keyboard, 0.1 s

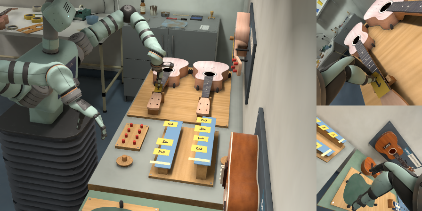R -204 647 984, 0 100 0, 90 0 -45, 81, tips 13 -10 103, 18 89 104, 3 90 105. L 17 840 1723, -5 98 -20, -9 -20 -97, 0, tips 13 -36 105, 14 -46 105, 5 -37 58. Base. Camera 934, 1 49 87, 100 -2 0

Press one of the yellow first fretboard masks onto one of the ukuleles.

L> f3 s1 i4 l1
